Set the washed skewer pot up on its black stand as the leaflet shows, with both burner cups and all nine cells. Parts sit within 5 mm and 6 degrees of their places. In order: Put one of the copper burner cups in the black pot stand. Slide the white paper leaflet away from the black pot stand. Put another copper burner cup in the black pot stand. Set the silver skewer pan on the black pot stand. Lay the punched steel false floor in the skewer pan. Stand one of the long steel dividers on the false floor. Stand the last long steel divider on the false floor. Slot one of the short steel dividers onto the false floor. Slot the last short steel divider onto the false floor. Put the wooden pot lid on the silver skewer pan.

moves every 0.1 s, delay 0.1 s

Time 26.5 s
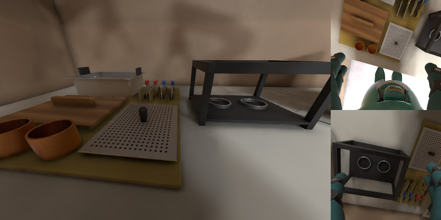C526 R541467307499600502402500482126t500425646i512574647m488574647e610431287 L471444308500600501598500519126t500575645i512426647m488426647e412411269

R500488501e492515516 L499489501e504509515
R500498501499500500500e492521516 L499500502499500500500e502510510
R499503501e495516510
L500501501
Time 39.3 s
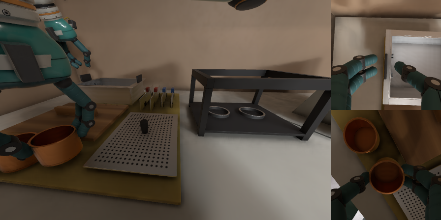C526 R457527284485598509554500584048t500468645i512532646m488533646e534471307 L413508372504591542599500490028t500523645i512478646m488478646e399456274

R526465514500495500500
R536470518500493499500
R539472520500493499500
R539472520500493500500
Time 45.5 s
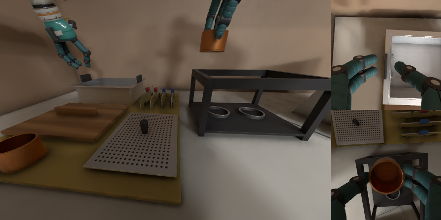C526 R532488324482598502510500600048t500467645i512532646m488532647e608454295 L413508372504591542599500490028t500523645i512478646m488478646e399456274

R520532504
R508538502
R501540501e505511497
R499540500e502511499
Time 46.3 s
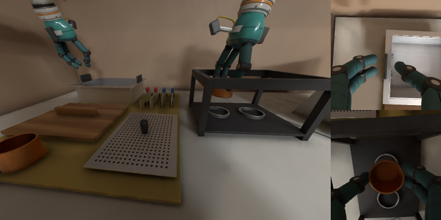C526 R542518326483598501507500600048t500467645i512532647m488532647e617464288 L413508372504591542599500490028t500523645i512478646m488478646e399456274

R500513500
R500505500
hold
hold
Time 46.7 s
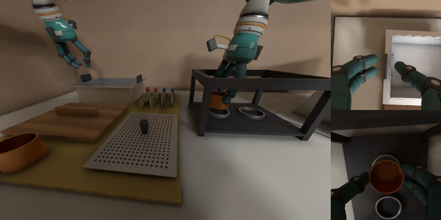C526 R542525326483598501507500600048t500467645i512532647m488532647e617467288 L413508372504591542599500490028t500523645i512478646m488478646e399456274

R500500500
R500502500
R500504499501500499500
R500505499502500499500
R500506499
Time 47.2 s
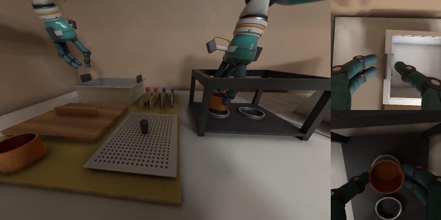C526 R542526326483599502507500600048t500467645i512532647m488532647e617468288 L413508372504591542599500490028t500523645i512478646m488478646e399456274

R500506500
R500505500
R500505500
R500506500
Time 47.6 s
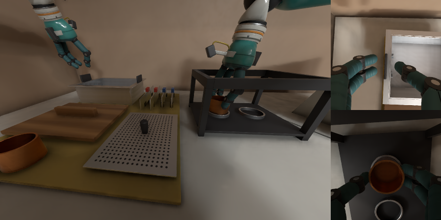C526 R542529326484599503507498600048t500467645i512532647m488532647e617469288 L413508372504591542599500490028t500523645i512478646m488478646e399456274

R501506500
R501505500
R500503500
hold
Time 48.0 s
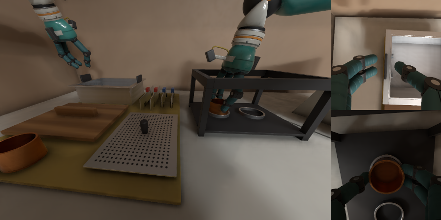C526 R542531326484599503507498600048t500467645i512532647m488532646e617470288 L413508372504591542599500490028t500523645i512478646m488478646e399456274

R500502500
R500500500
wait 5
Rt500511498i500492498m500491498
Rt500503500i500498500m500498500
Rt500499500i500501500m500501500
Rt500498500i500502500m500502500
Rt500497500i500503500m500503500
Rt500495500i500506500m500505500
Rt500494500i500506500m500506500
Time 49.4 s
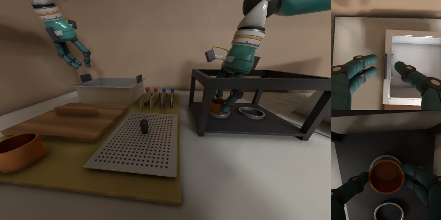C526 R542531326484599503507498600053t500465645i512534647m488535647e617470288 L413508372504591542599500490028t500523645i512478646m488478646e399456274

Rm500504500
Ri500502500
hold
R500497500
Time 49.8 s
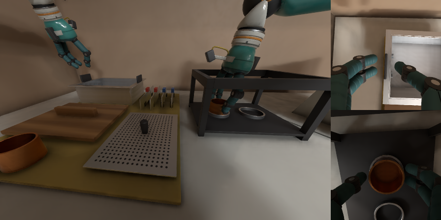C526 R542531326484599503507498600063t500459645i512540647m488539647e617470288 L413508372504591542599500490028t500523645i512478646m488478646e399456274

R500489500
R500478500
R500465500
R500457500
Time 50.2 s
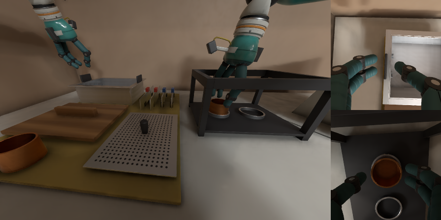C526 R542524326484599503507498600064t500459645i512540647m488540647e617468288 L413508372504591542599500490028t500523645i512478646m488478646e399456274

R500460500500503499500
R500467500500508499500
R501476500499513499500
R503483499499516498500
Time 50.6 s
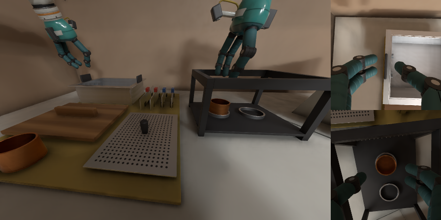C526 R542508326485599505515498599064t500459645i512540647m488540647e617461288 L413508372504591542599500490028t500523645i512478646m488478646e399456274

R504486498499518498500
R505488498499518498500t500496501i500504500m500504500
R507490498499518498500
R509492497499518498500m500504500
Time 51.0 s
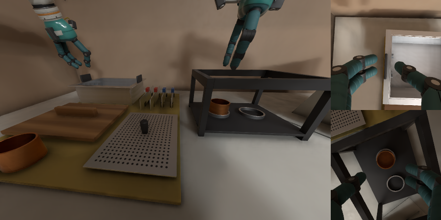C526 R544502325489599506540499591067t500457645i512541647m488541647e616458288 L413508372504591542599500490028t500523645i512478646m488478646e399456274

R510493496499519499500
R512495495499518499500
R514497494499518498500e507492491
R514499494498518498500e507492491
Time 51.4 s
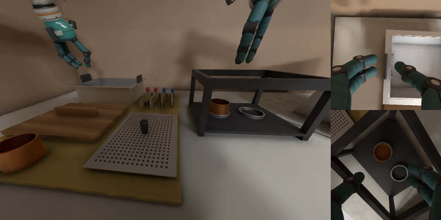C526 R549499323493599508564499577071t500455646i512543647m488544647e618455286 L413508372504591542599500490028t500523645i512478646m488478646e399456274

R515500494498518499500
R516501494498518499500
R517501493498518499500
R518501493498518499500
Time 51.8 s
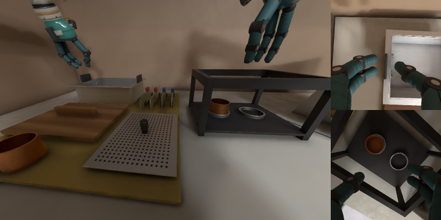C526 R556499320496600506583499556071t500455646i512543647m488544647e622452281 L413507372504591542599500490028t500523645i512478646m488478646e399456274

R517501493498518499500
R517501494498518499500
R517501494498518499500
R517501493498518499500
